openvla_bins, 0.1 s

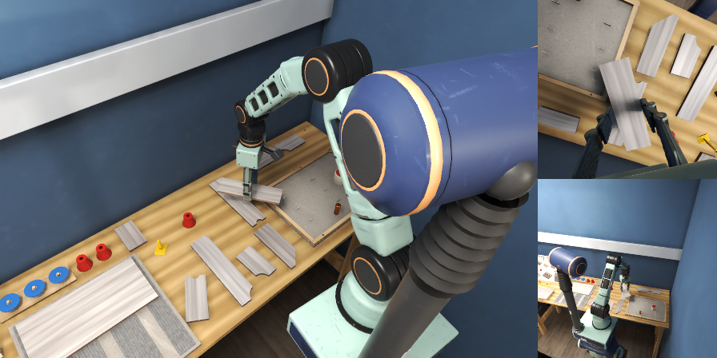R -55 23 1169, -4 69 72, -22 69 -68, 56. Base. Camera 975, 4 -69 -72

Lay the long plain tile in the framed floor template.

141 121 135 130 112 112 85 128 128 128
